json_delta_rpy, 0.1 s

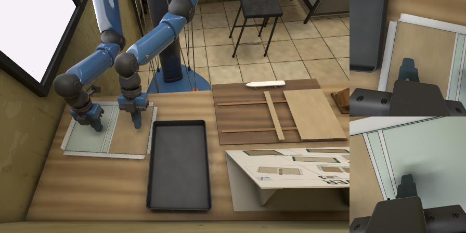R 535 -417 18, 16 -6 -99, -31 -95 0, 0. L 586 -251 50, 47 -15 -87, -32 -95 0, 0. Base. Camera 906 -134 620, -48 4 -88, 24 97 -9

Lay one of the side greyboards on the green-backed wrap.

{"right": {"position": {"x": -2.5, "y": -11.3, "z": 9.2}}, "left": {"position": {"x": 0.2, "y": -0.2, "z": 8.2}}}
